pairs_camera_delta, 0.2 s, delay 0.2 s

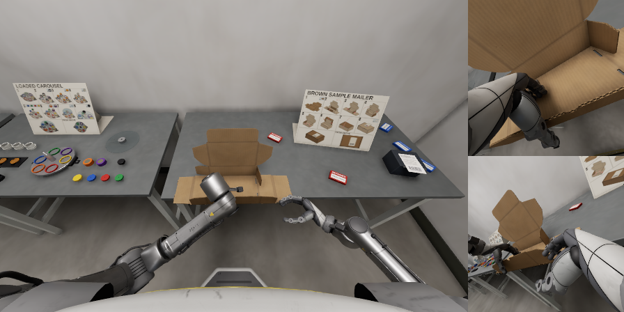R 208 225 684, -95 21 24, -1 -77 64, 53, tips 13 16 134, 25 86 135, 7 86 135, -11 86 131. L -60 181 758, 2 76 65, 16 64 -75, 94, tips 10 4 134, 25 -106 135, 7 -106 135, -11 -107 132. Base. Head 0 50. Camera 722, 0 -65 -76

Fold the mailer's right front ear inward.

R: position x=-41 y=+5 z=-5 rotation rx=-0.2 ry=-0.5 rz=+0.0 grip=-1 thumb thumb_x=+0 thumb_y=+0 thumb_z=+0 index index_x=+0 index_y=+0 index_z=+0 ring ring_x=+0 ring_y=+0 ring_z=+0 | L: position x=-1 y=+12 z=+10 rotation rx=-3.7 ry=+1.1 rz=-0.3 grip=+6 thumb thumb_x=+0 thumb_y=+0 thumb_z=+0 index index_x=+0 index_y=+1 index_z=+0 middle middle_x=+2 middle_y=-12 middle_z=+2 ring ring_x=+0 ring_y=+0 ring_z=+0 | base forward=+0 left=+0 turn_left=+0.0
